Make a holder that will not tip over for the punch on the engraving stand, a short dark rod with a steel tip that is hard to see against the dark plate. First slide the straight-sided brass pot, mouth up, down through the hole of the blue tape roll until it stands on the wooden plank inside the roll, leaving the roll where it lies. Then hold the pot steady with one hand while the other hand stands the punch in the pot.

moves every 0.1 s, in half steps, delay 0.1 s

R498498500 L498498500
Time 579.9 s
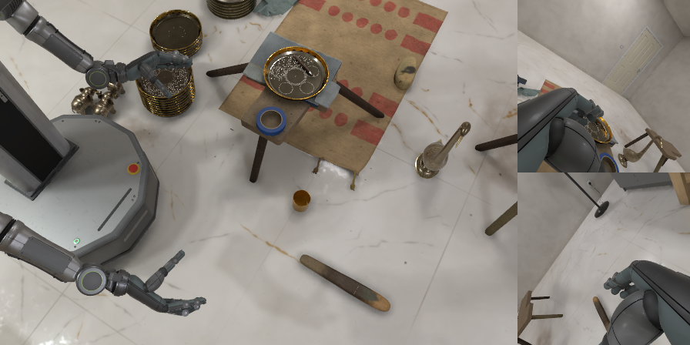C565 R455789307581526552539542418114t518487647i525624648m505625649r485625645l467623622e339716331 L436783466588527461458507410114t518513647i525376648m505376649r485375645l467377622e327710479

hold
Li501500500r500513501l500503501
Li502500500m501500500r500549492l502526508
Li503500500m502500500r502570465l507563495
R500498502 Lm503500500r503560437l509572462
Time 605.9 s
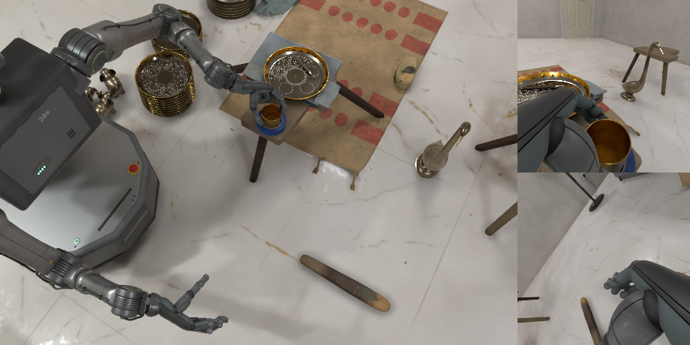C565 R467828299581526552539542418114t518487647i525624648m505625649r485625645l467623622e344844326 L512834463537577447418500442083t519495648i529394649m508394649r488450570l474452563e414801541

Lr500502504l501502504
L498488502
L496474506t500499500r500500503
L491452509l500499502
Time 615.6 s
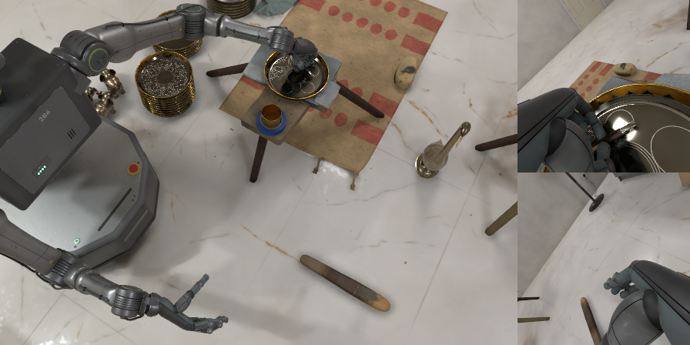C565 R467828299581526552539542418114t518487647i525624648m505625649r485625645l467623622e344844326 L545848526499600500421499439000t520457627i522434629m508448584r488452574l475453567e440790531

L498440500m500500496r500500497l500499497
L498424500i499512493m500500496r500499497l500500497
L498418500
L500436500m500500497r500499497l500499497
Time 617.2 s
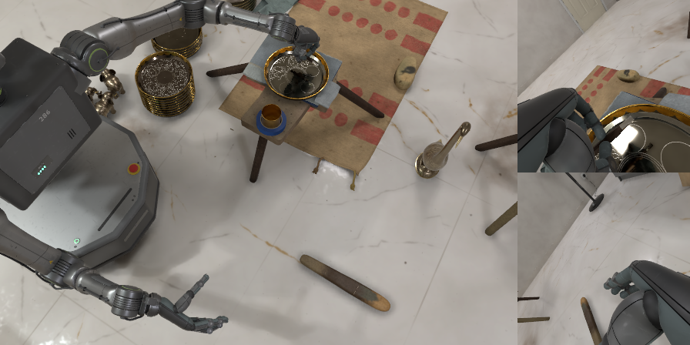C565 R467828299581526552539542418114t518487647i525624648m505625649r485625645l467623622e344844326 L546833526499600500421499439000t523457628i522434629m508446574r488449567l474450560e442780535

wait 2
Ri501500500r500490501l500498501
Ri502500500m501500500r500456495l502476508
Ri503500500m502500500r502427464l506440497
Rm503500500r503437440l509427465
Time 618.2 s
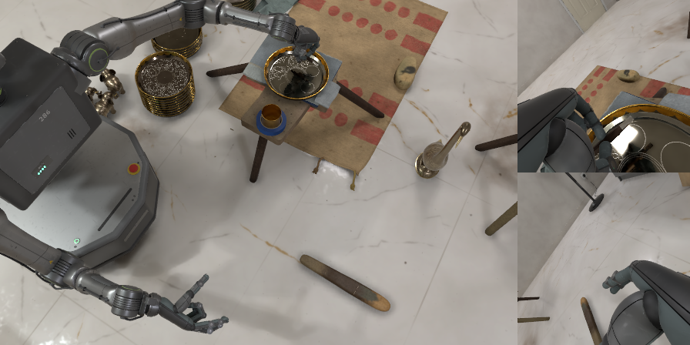C565 R467828299581526552539542418114t518487647i528624648m508625649r488547585l475545578e344844326 L546833526499600500421500439000t523457628i522434629m508446574r488449566l474450560e442780536

Rt500503501i500494501m500497500r500501495l500501496 L498494498500502500500t501487493
Rt500507501i500491501m500493500 L497492492502504500500
Rt500510501i500489500m500490500 L493486481502510502500
Rt500511500i500490500m500489500r500500499 L490482469502516502500
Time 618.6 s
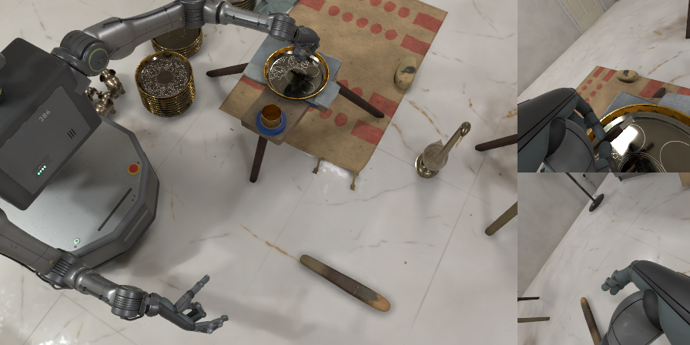C565 R467828299581526552539542418108t518492648i528616650m508620649r488548580l474547571e344844326 L545832526499600500420500440000t523457628i522434629m508446574r488449566l474450560e442780536

Rt500510500i500490500m500489500 L489474457502524504500
Rt500510500i500489500m500489500 L486470443504530506500
Rt500511500i500489500m500489500 L481464431503536508500
Rt500511500i500489500m500489500 L477458420505542510500
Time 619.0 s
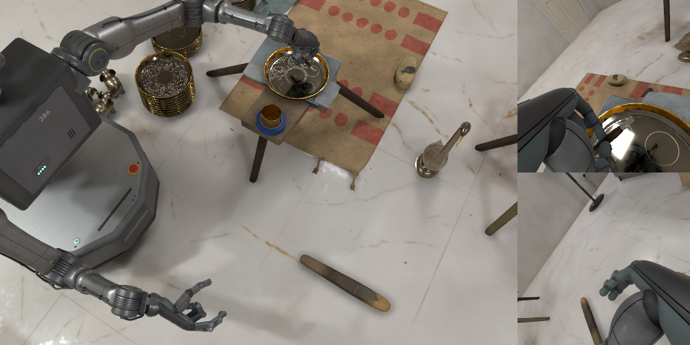C565 R467828299581526552539542418085t518503648i528605649m507608649r488548579l474547571e344844326 L544829519497600502414499449000t523457628i522434629m508446574r488449566l474450560e441778536

Rt500511500i500490500m500489500 L476454414505544510500
Rt500510500i500489500m500489500 L476452410503546508500
Rt500510500i500489500m500489500 L474454410503546508500
Rt500509500i500495500m500489500 L474454410502548506500t500488493i502512493
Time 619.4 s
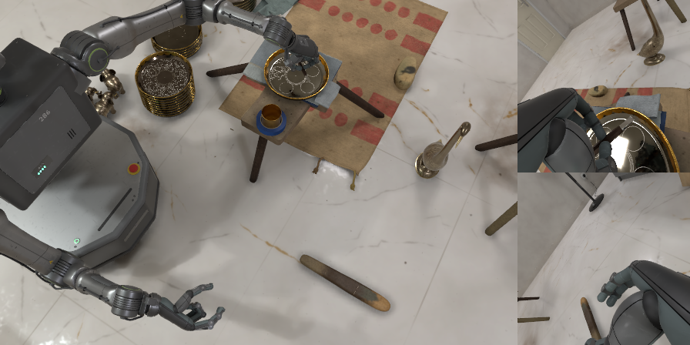C565 R467828299581526552539542418055t518518648i528589649m507592649r488548579l474547571e344844326 L540822503493599507403494476000t523457628i522434629m508446574r488449566l474450560e443776536

Rt500510500i500495500m500495500 L474452410502548506500
Rt500503500i500496500m500495500 L474452410502546504500
Rt500503500 L472452410502546504500
Rr500500499 L472452410502546502500
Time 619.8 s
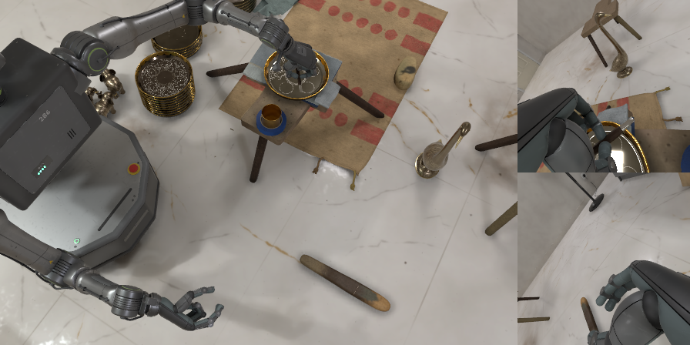C565 R467828299581526552539542418038t518527648i528582649m507584649r488548579l474547571e344844326 L536814488492599511400492503000t523457628i522434629m508446574r488449566l474450560e446775534

Rt500508498i500496499m500496499r500500497l501500498 L472452412500546502500
Rt500502500i501500500m500499500r500500499l501500500 L472450412500546500500
Rt500501500i500501500 L472450412500546500500
Rr500500501l500500501 L470450412500546500500
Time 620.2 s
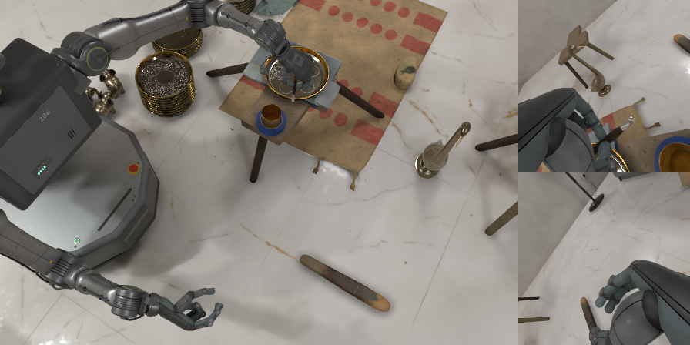C565 R467828299581526552539542418031t518531648i528580649m507580649r488548578l475547570e344844326 L531806473495599514405491530000t523457628i522434629m508446574r488449566l474450560e450775530

Rm500501500 L470448412498546498500
L470448412498546498500
L468448412498546496500
L468450412498546496500
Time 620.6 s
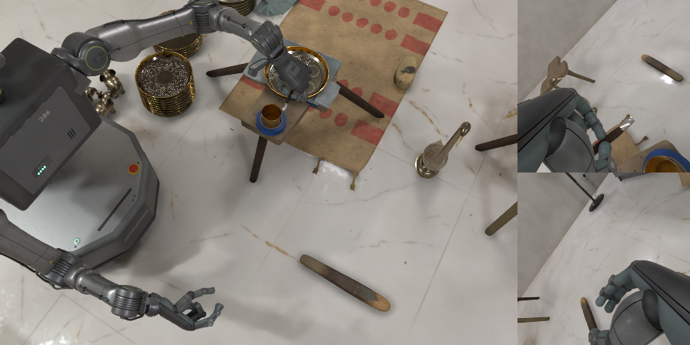C565 R467828299581526552539542418034t518530648i528582649m507581649r488548578l475547571e344844326 L528799460499599515415492552000t523457628i522434629m508446574r488449566l474450560e454775525

L464452415498546494500
L462454419496546494500
L457458423499546492500
L455464427499546492500
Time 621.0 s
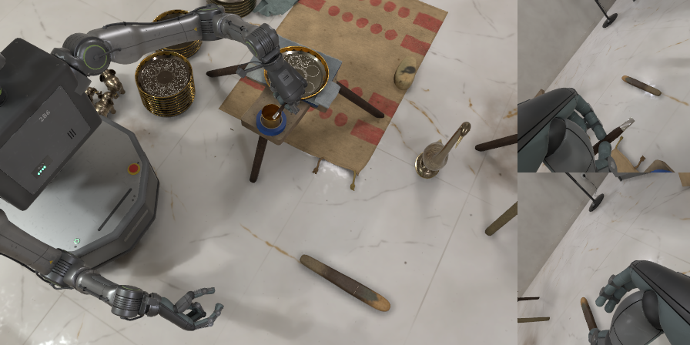C565 R467828299581526552539542418034t518530648i528582649m507582649r488548578l475547571e344844326 L522790443508599513435495576000t523457628i522434629m508446574r488449566l474450560e460777517

L449470430501546492500
L444476436501546492500
R498496502500498500500 L442480440501546492500
R496490504498496498500 L440482442501546492500
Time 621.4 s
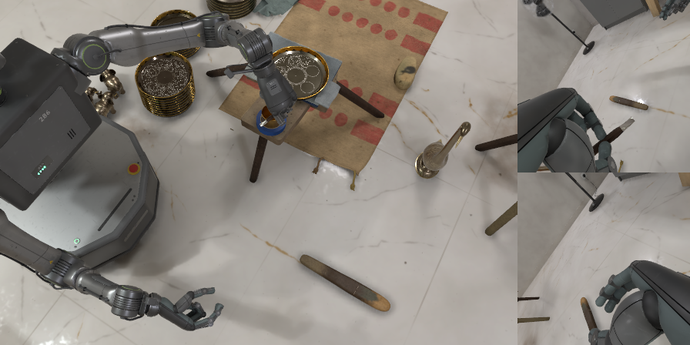C565 R467828299581526552539542418034t518530648i528582649m507582649r488548578l475547571e344844326 L515786432515598511455497589000t523457628i522434629m508446574r488449566l474450560e463778511

R493480508496492498500 L438484444501546492500
R489470511492488495500 L436484443501546490500t499488494
R487456519488482493500 L436484445501546490500
R482442525485478491500 L436484443499544488500
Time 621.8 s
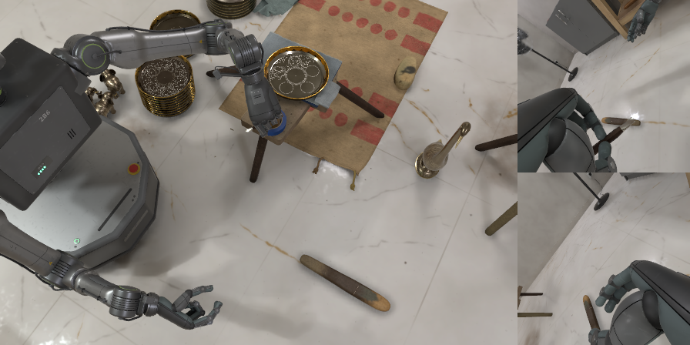C565 R466825301579526555544539419034t518530648i528582649m507582649r488548578l475547571e344844325 L504783421524597505484498599000t522457628i522434630m508446574r488449566l474450560e466781505

R478432531483472491500 L436484445499544488500
R474422534479468490500 L436482445497544488500
R473418536479466489500 L437482448497544490500
R473414538477464488500 L437482448495544490500
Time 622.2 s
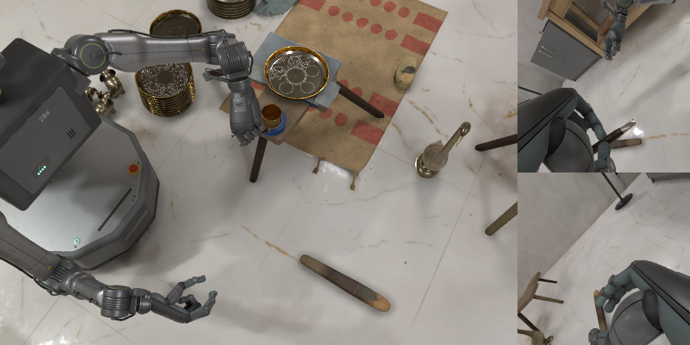C565 R462814307571529564558528423034t518530648i528582649m507582649r488548578l475547571e344843321 L493781411532595497511499599000t521457628i522434630m508446574r488449566l474450560e468785497

R473414538479464489500 L437482450495544488500
R473414538477464488500 L435482449495544488500
R473414538479464489500 L435480451495544488500
R473414540479464489500 L433480451493544487500
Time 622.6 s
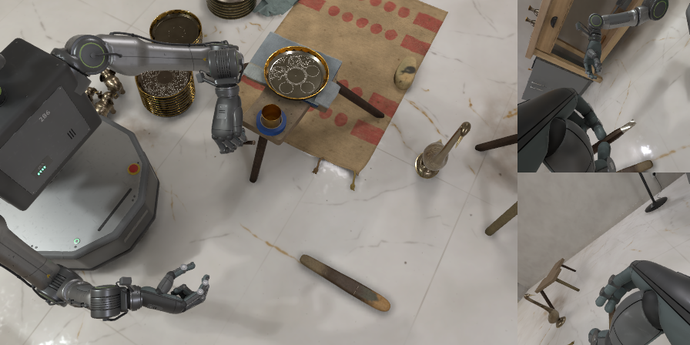C565 R457801313560533572572515433034t518530648i528582649m507582649r488548578l475547571e346839312 L484779403536592487533500594000t521457628i522434630m508446574r488449566l474450560e470788488

R473414540479464489500 L435480453493544487500
R471414542477464488500 L435480453491542485500
R471414542477464486500 L435480453491542487500
R471414542479464487500 L433480455491542487500
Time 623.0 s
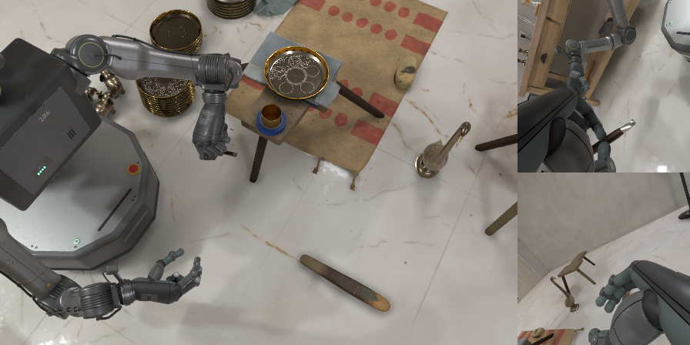C565 R452786321545541579587500450034t518530648i528582649m507582649r488548578l475547571e352833303 L472775392539588472559500581000t521457628i522434630m508446574r488449566l474450560e472791477

R471416544479464489500 L433480457491544487500
R469420548479466489500 L433480459489542485500
R466422552477466488500 L433478459489542485500
R466422554479464489500 L433478461487542487500
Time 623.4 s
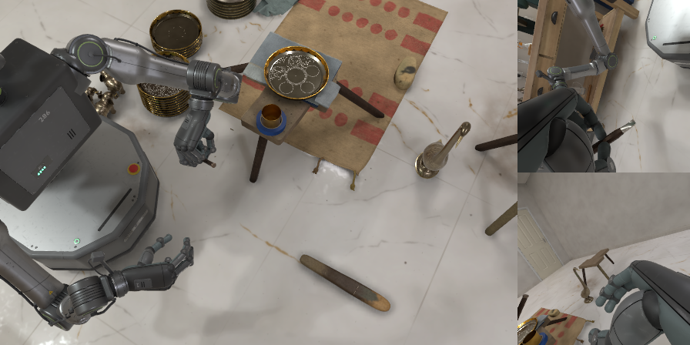C565 R447774328534548581594490467034t518530648i528582649m507582649r488548578l475547571e359825294 L462772385538583459575498566000t521457628i522434630m508446574r488449566l474450560e472793465

R466424554477464488500 L430478463487542487500
R464424554479464489500 L430478465487542487500
R464424556477466488500 L428478465487542487500
R464424556479466489500 L430478465487542487500
